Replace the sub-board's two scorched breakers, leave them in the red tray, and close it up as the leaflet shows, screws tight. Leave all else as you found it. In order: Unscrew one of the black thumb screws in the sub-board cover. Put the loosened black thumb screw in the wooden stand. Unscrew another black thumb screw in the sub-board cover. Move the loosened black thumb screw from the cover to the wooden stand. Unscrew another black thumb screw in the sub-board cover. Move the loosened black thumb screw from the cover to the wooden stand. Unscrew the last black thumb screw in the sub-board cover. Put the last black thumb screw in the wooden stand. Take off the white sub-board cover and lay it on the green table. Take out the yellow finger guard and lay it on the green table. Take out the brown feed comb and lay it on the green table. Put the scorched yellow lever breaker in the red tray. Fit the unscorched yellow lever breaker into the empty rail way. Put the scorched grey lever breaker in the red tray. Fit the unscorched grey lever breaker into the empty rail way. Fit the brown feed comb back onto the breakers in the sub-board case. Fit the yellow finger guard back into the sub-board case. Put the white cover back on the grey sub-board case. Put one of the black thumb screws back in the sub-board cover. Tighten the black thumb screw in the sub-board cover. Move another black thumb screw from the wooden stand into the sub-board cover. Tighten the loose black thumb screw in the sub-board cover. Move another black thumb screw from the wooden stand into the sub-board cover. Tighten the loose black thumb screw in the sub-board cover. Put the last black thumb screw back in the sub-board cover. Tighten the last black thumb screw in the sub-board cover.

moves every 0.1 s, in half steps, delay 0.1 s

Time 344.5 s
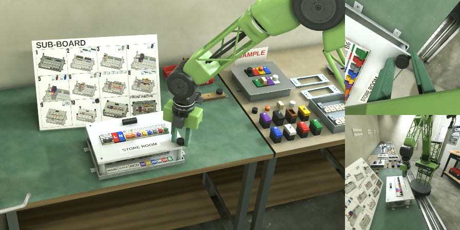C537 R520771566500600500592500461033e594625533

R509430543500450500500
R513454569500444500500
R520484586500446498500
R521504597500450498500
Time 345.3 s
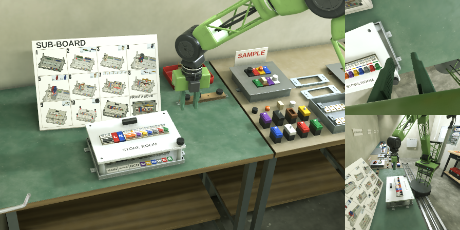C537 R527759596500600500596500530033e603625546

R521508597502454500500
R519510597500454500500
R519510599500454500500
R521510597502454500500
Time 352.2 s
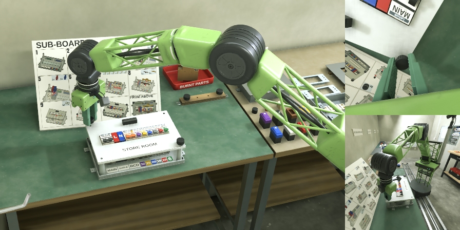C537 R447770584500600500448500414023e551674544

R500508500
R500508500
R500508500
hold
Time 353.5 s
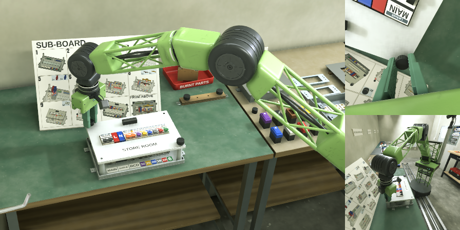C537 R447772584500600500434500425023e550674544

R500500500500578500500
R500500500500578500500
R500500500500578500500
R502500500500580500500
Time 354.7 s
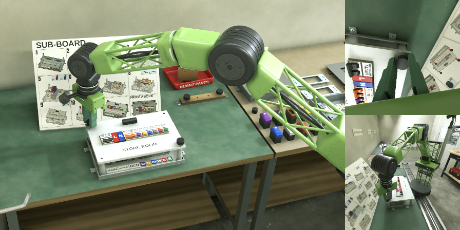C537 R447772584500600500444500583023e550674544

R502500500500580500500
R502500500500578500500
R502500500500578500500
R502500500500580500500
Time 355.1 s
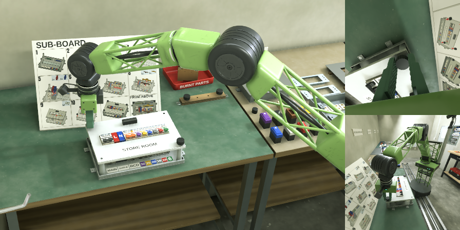C537 R447772584500600500501500600023e550674544

R502500500500580500500
R502500500500578500500
R502500500500578500500
R502500498500580500500
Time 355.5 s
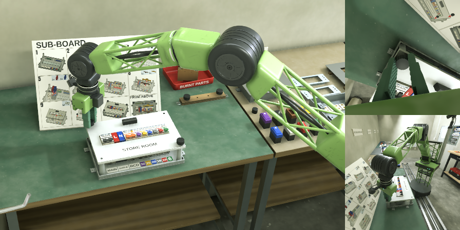C537 R447772584500600500558500581023e550674544

R502500498500580500500
R502500498500578500500
R502500500500578500500
R502500498500580500500
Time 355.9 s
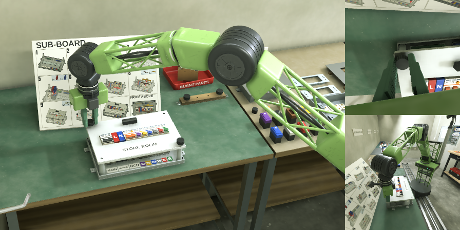C537 R447772584500600500594500533023e550674544

R502500498500580500500
R502500498500578500500
R502500498500578500500
R500502498500578500500
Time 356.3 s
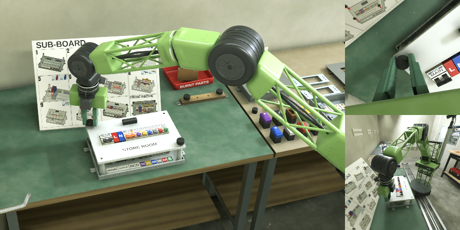C537 R447772584500600500596500473023e550674544

R500502498500580500500
R500500498500580500500
R500500500500578500500
R500500500500578500500
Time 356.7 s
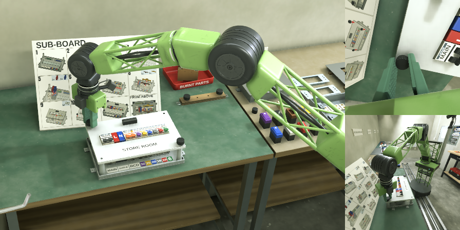C537 R447772584500600500564500423023e550674544

R500502500500580500500
R500502500500580500500
R500502500500578500500
R500502500500574500510
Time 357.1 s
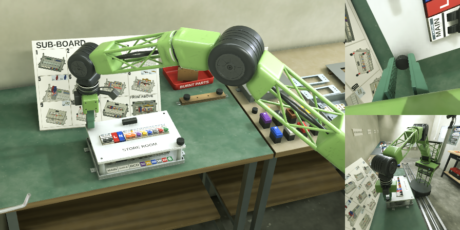C537 R447772584500600500508500400023e550674544

R500502500500546500508
hold
hold
hold
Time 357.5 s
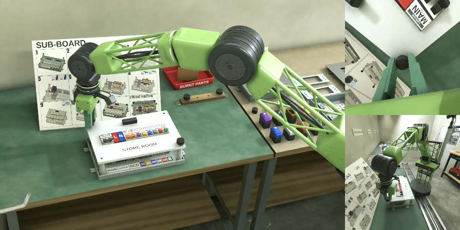C537 R447772584500600500480500402023e550674544

R500500500
hold
hold
hold
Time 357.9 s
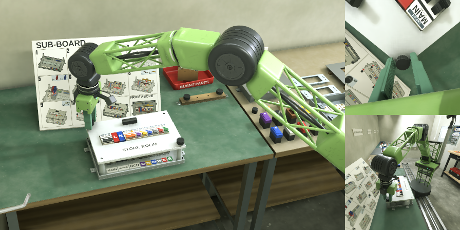C537 R447772584500600500481500402031e550674544

R500500500500466500500
R500500500500434500500
R500500500500422500500
R500500500500420500500
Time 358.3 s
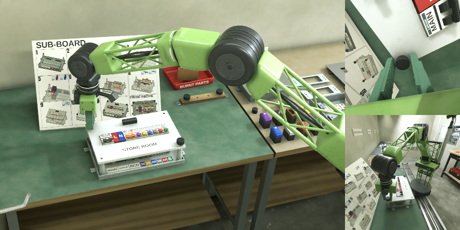C537 R447772584500600500521500402031e550674544

R500500500500422500500
R500500500500422500500
R500500500500420500500
R500500500500422500500
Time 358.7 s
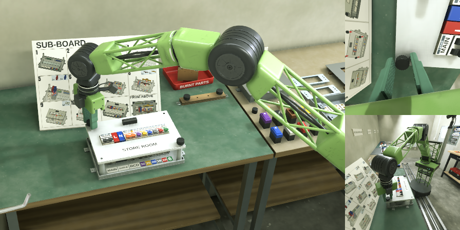C537 R447772584500600500573500432031e550674544

R500500500500422500500
R500500500500420500500
R500500500500420500500
R500500500500422500500
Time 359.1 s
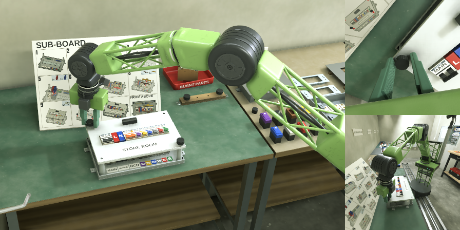C537 R447772584500600500599500486031e550674544

R500500500500422500500
R500500500500422500500
R500498500500422500500
R500498500500422500500
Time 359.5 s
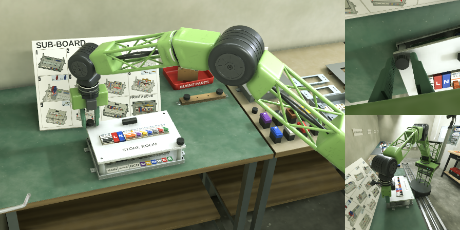C537 R447772584500600500589500545031e550674544

R500500500500420498500
R500502500500420498500
R500502500500422500500
R500500500500422500500
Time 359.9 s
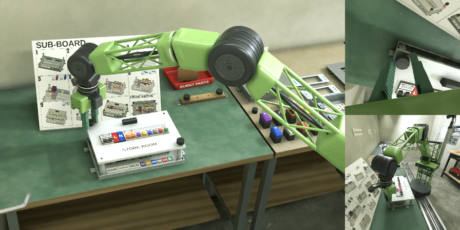C537 R447772584500600500548500588031e550674544

R500498500500422500500
R500500500500422500500
R500500500500420500500
R500500500500420500500
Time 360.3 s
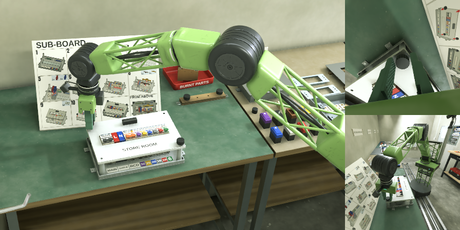C537 R448772584500600500497500600031e550674544

R500500500500422500500
R500498500500422500500
R500500500500422500500
R500500500500422500500
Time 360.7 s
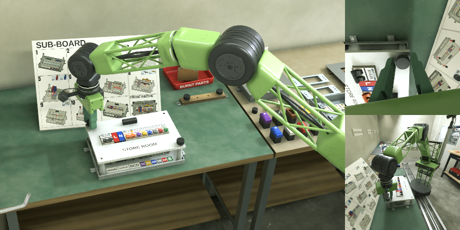C537 R447772584500600500440500580031e550674544

R500500500500420500500
R500500500500420500500
R500500500500422500500
R500500500500422500500
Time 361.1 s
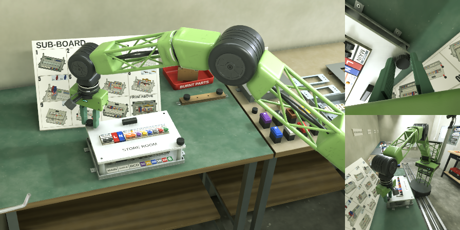C537 R447772584500600500403500524031e550674544

R500500500500422500500
R500500500500422500500
R500500500500420500500
R500500500500420500500
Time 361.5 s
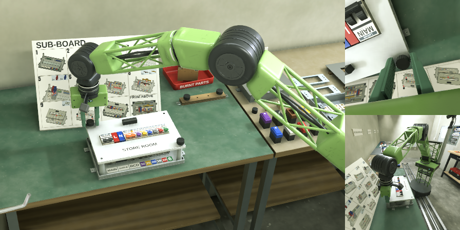C537 R447772584500600500407500464031e550674544

R500500500500422500500
R500500500500422500500
R500500500500426500500
R500500500502454500500
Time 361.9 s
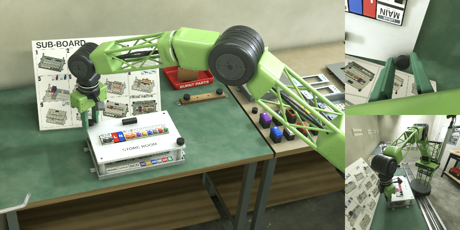C537 R447772584500600500443500418031e550674544

hold
hold
hold
R500500500500534500479
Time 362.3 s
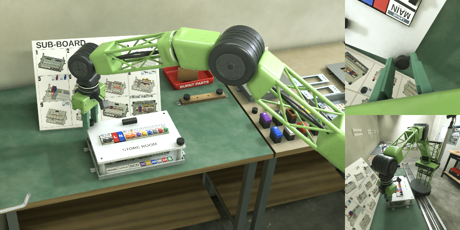C537 R447772584500600500448500414031e550674544

R500500500500568500500
R500500500500578500500
R500500500500578500500
R500500500500580500500
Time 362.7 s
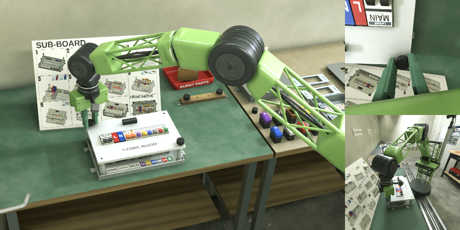C537 R447772584500600500414500448023e550674544

R500500500500580500500
R500500500500578502500
R502500500500578502500
R502500500500580500500
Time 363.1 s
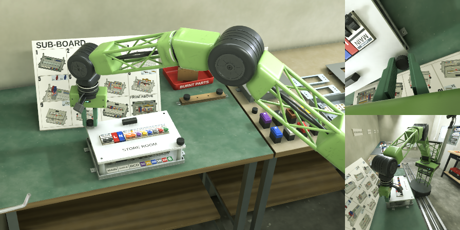C537 R447772584500600500401500514023e550674544

R502500500500580500500
R502500500500578502500
R502500500500578502500
R502500500500580500500
